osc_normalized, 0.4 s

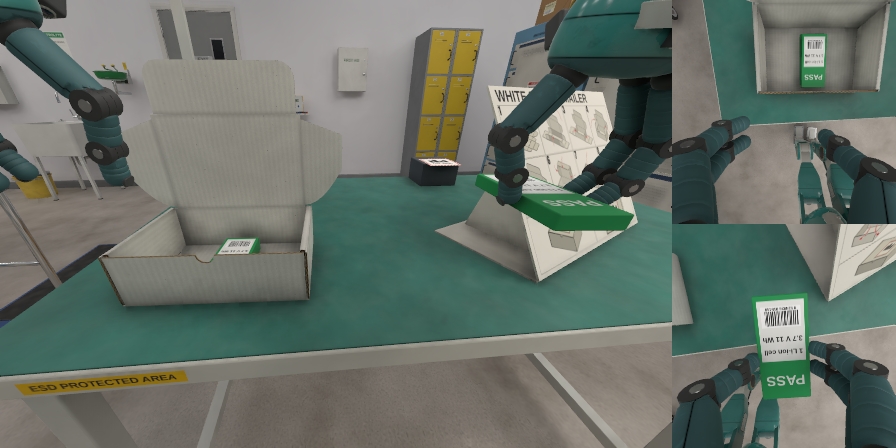R 409 -191 172, 15 0 -99, 0 -100 0, 51, tips 0 -34 145, 12 33 146, -12 34 146. L 398 226 193, 14 -1 -99, -2 -100 1, 74, tips 0 46 146, 12 -45 146, -12 -45 146. Base. Head 0 26. Camera 198 0 238, 90 0 -43, 0 -100 0

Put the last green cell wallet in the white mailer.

[0.000, 0.000, 0.000, 0.000, 0.000, 0.000, 0.43, 0.000, 0.000, 0.000, 0.000, 0.000, 0.000, 0.000, 0.000, 0.000, 0.000, 0.000, 0.000, 0.000, 0.000, 0.000, -0.18, 0.000, 0.000, 0.000, 0.000, 0.000, 0.000, 0.000, 0.000, 0.000, -0.071, 0.370, 0.032, 0.000, 0.000]
